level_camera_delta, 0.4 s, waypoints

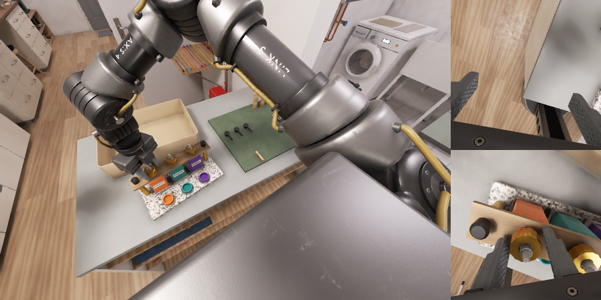R -247 464 270, 1 100 0, 37 0 93, 42. L -560 338 117, 0 100 0, 83 0 56, 110. Base. Head -34 53. Camera 606, 0 80 60, 100 0 0

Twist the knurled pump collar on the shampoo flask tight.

R500500500500392500500 L500500500 B500500500
